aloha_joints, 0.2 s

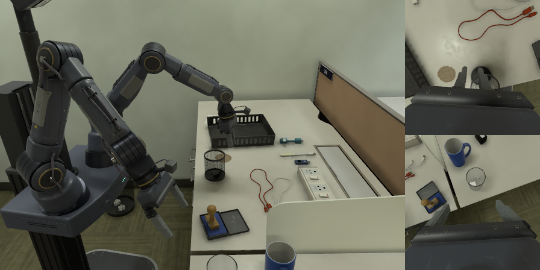R joints -58 35 -78 115 46 26 136, 497 -261 223, 50 -4 -87, -7 -100 0, 110. L joints -19 47 -47 81 21 49 145, 578 304 152, 17 -1 -99, -15 -99 -1, 25. Torso joints 535. Camera 716 -872 796, -20 87 -45, 98 21 -3
[-0.334, 0.822, -0.817, 1.410, 0.373, 0.858, 2.534, 0.23, -1.005, 0.619, -1.358, 2.008, 0.797, 0.458, 2.372, 1.00, 0.535]

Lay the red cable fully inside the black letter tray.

[-0.224, 0.888, -0.759, 1.308, 0.465, 0.742, 2.521, 0.23, -1.005, 0.619, -1.359, 2.008, 0.797, 0.458, 2.372, 1.00, 0.535]
